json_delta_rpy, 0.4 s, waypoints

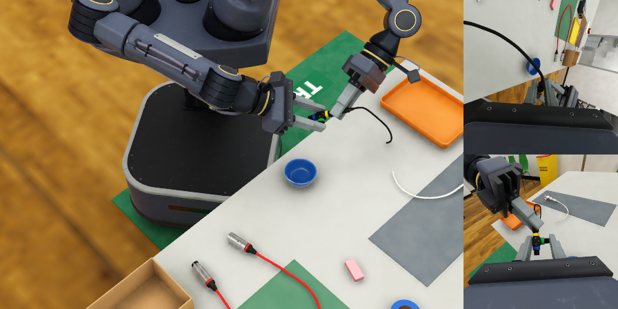R 437 383 121, -17 87 -47, 98 13 -11, 35. L 423 423 129, 66 -47 -58, 50 -29 81, 14. Camera 1423 429 1284, -59 -14 -79, -18 98 -4

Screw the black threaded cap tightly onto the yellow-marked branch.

{"right": {"position": {"x": 0.2, "y": 0.6, "z": -0.2}, "rotation": {"roll": 0.4, "pitch": 0.0, "yaw": -0.2}, "grip": 0.17}, "left": {"position": {"x": 0.6, "y": -1.0, "z": 1.1}, "rotation": {"roll": 10.7, "pitch": -37.9, "yaw": -20.8}, "grip": 0.00}}
